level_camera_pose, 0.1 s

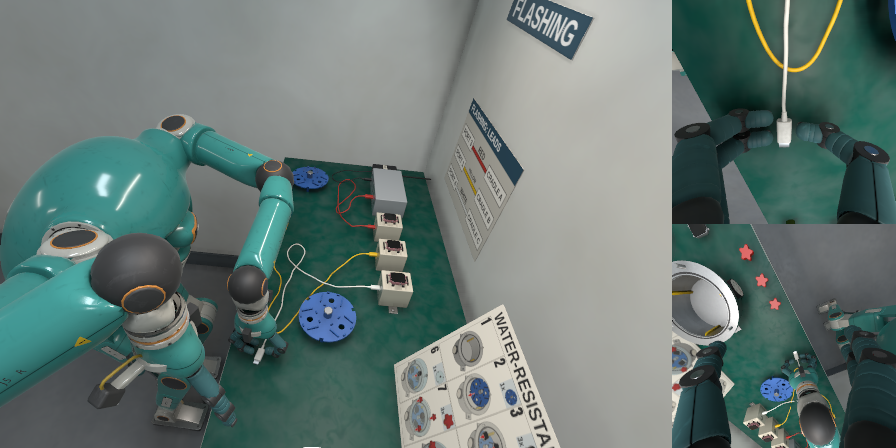R -155 491 207, -1 100 0, -89 0 46, 126, tips 0 -75 146, 12 74 147, -12 74 147. L -96 763 411, 7 100 -2, 96 -7 -28, 22, tips 0 20 128, 12 -18 130, -12 -18 130. Base. Camera 769, 7 65 75, 99 -10 0
R461623302499600500411500546126t500500500i500500500m500500500 L476691353507600498596493472022t500500500i500500500m500500500 B500500500

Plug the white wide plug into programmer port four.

L476692353507600498596493472025t500502501i500498501m500498501
